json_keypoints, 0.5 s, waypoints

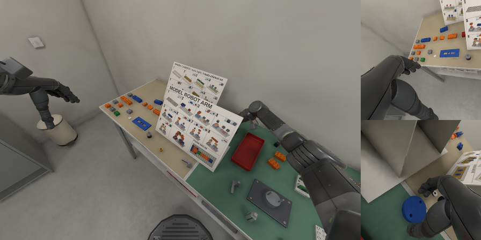R 575 -280 866, 0 0 -100, 33 94 0, 70, tips 15 5 124, 24 89 126, 6 90 125, -10 40 66, -22 39 59. L 371 360 1210, 0 0 -100, -100 0 0, 96, tips 15 12 123, 21 -106 124, 4 -106 125, -13 -107 122, -28 -104 102. Base. Head 0 45. Camera 74 1 1470, 71 0 -71, 0 -100 0
{"right": {"points": [574.4, -280.0, 986.0, 559.8, -322.5, 866.0, 589.3, -237.9, 865.9], "thumb": [15.1, 4.7, 124.4], "index": [23.8, 89.3, 125.5], "middle": [6.0, 89.5, 125.3], "ring": [-10.1, 40.3, 66.0], "little": [-21.6, 38.9, 59.4]}, "left": {"points": [371.4, 360.4, 1329.7, 313.5, 360.3, 1209.7, 429.5, 360.4, 1209.7], "thumb": [15.1, 12.0, 123.1], "index": [21.1, -105.7, 124.2], "middle": [4.0, -106.2, 125.3], "ring": [-12.5, -106.9, 121.5], "little": [-28.1, -104.4, 102.2]}, "base": [0.0, 0.0, 0.000], "head": [0.001, 0.784]}

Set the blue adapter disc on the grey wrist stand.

{"right": {"points": [574.7, -280.0, 974.4, 560.0, -322.8, 854.5, 589.7, -237.6, 854.4], "thumb": [15.2, 4.6, 124.4], "index": [23.8, 89.4, 125.5], "ring": [-10.2, 40.4, 65.8], "little": [-21.3, 38.9, 59.4]}, "left": {"points": [371.6, 360.4, 1329.7, 313.7, 360.3, 1209.7, 429.7, 360.4, 1209.7]}, "head": [0.000, 0.784]}
